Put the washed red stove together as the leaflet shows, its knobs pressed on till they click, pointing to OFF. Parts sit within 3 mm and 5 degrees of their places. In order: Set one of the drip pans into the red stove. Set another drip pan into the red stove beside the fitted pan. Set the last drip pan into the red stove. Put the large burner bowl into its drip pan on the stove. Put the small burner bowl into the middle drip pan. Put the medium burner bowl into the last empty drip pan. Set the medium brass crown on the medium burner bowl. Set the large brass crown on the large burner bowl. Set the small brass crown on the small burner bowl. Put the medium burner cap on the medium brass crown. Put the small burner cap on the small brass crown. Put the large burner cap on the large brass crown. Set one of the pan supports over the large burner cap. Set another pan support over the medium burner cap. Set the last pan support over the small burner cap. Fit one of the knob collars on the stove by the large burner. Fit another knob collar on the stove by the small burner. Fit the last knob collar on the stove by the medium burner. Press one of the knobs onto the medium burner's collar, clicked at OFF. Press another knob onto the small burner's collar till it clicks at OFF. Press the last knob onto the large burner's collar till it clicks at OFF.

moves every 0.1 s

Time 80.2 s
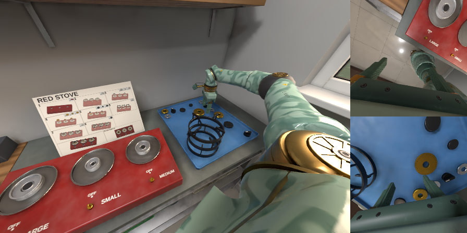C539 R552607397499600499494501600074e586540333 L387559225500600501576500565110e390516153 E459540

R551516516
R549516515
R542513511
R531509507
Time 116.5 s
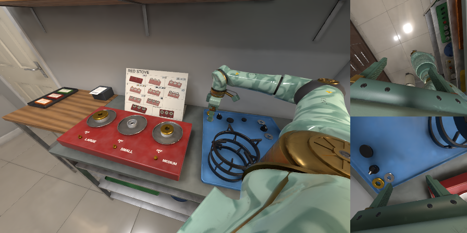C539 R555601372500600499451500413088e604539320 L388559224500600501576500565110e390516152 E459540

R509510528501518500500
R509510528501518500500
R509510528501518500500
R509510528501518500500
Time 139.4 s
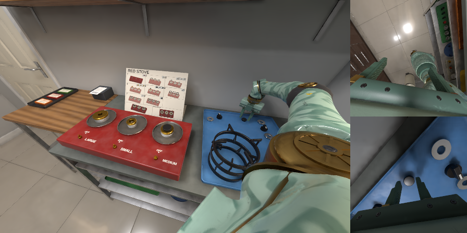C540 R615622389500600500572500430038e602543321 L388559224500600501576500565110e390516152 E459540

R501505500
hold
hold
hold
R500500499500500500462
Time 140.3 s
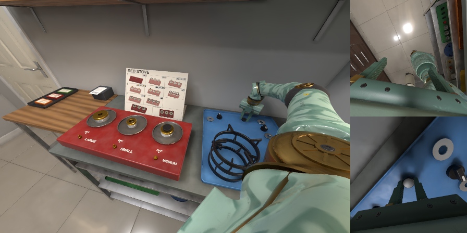C539 R616624388500600500572500430027e602544322 L388559224500600501576500565110e390516152 E459540

R500486500
R495477498
R487470496
R474473494
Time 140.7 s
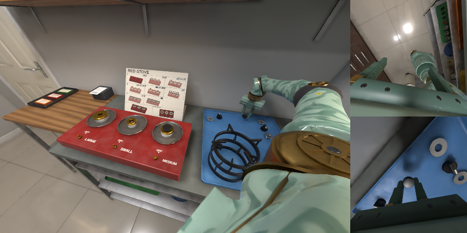C539 R613615388500600500572500430027e606541318 L388559224500600501576500565110e390516152 E459540

R459482492
R448490490
R444492489500499500500
R444493489499498501500
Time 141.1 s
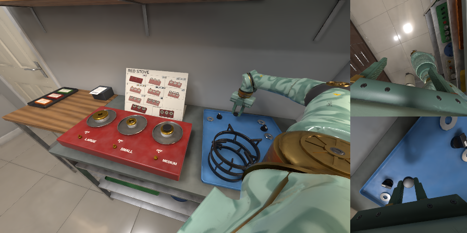C539 R593609384501600501572500430027e609539314 L388559224500600501576500565110e390516152 E459540

R444493489499498501500
R443494489
R443493489500499500500
R444493489500498501500
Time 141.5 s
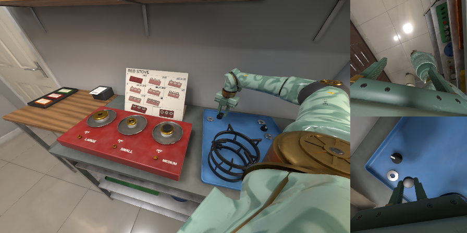C539 R569606380501600501573500432027e606539318 L388559224500600501576500565110e390516152 E459540

R444493489499498501500
R444493488e480499519
R444493489500499500500e477497520
R444492489500498500500e475496519
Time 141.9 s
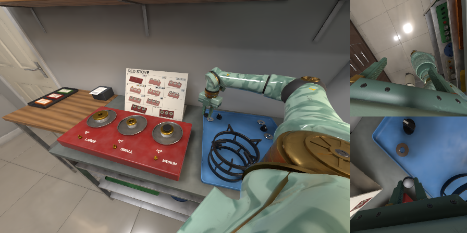C540 R548604376500600500574500433027e598540325 L388559224500600501576500565110e390516152 E459540

R444492489
R444492489
R445493489500499501500
R445493489500498501500
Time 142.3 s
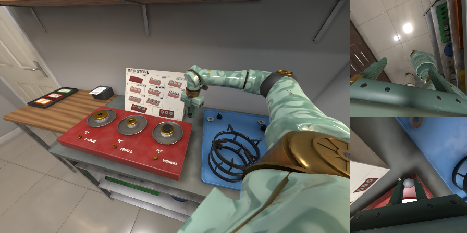C539 R522600371501600500576500435027e584538334 L388558224500600501576500565110e390516152 E459540

R444493489
R445493489500498500500
R445493489
R445492488500499501500
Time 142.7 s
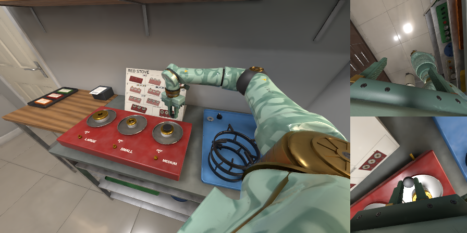C539 R498597366501600500578499437027e566538340 L388558224500600501576500565110e390516152 E459540

R444492488500499501500e450494506
R445492489500498501500
R445492490
R445493489
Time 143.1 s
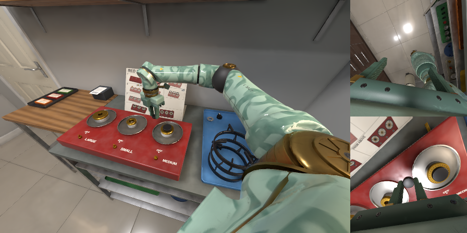C539 R474594362500600500579499438027e544536342 L388559224500600501576500565110e390516152 E459540

R444493489501499500500
R445492489501498500500
R448492490
R457494492
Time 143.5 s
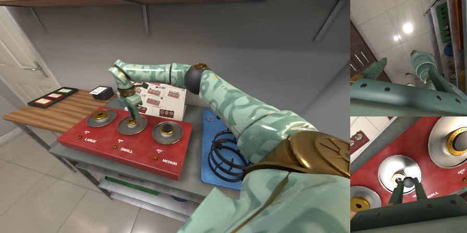C539 R451591357501600500580499440027e520534336 L388559224500600501576500565110e390516152 E459540

R469496494
R482497497
R493498499
hold
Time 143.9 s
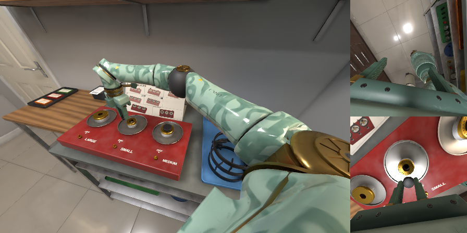C539 R442590355501600500580500440027e510534331 L388559224500600501576500565110e390516152 E459540

hold
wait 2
R502500500
hold
hold
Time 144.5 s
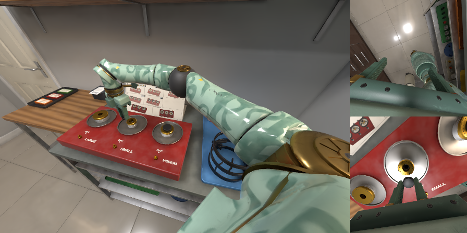C539 R442590356500600500580500440027e510534331 L388559224500600501576500565110e390516152 E459540

hold
R505500507
R510502513
R510511514
